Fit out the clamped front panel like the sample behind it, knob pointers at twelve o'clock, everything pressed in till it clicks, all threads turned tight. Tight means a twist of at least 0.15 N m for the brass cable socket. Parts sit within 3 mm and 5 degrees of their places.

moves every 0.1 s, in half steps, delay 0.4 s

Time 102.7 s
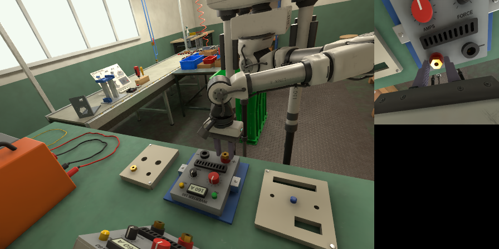C530 R518602364500600501407499536033e607535361

R500500500500382500500e499480504
R500500500500406500500
R500500500500450500500
hold
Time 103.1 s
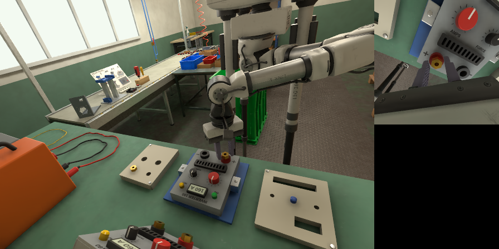C530 R518602363499600500409500458033e607530362

hold
R500500500500500500467
hold
hold
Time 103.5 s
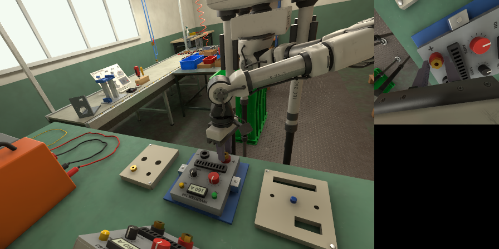C530 R518602364499600500435500424033e606528362

hold
hold
hold
R500500500500524500500
R500500500500568500500
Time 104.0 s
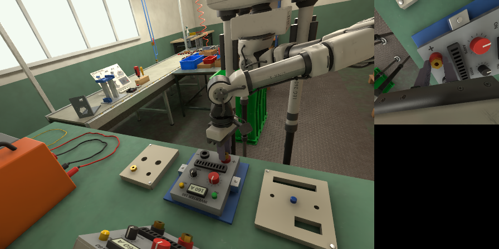C530 R518602363499600500435500424022e606528362

R500500500500602500500
R500500500500614500500e504526496
R500500500500616500500
R500500500500618500500
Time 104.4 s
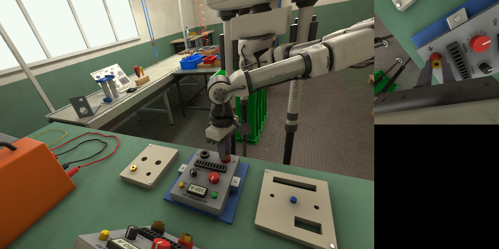C530 R518602363499600500427500431021e606528362

R500500500500618500500
R500500500500616500500
R500500500500616500500
R500500500500616500500e503520497
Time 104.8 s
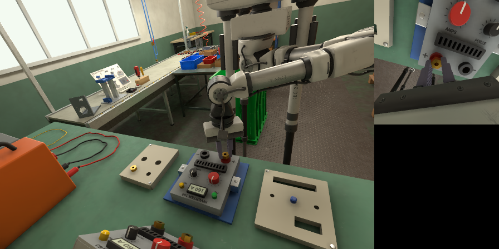C530 R518602364499600500401499513021e607534361

R500500500500616500500
R500500500500616500500
R500500500500618500500
R500500500500618500500
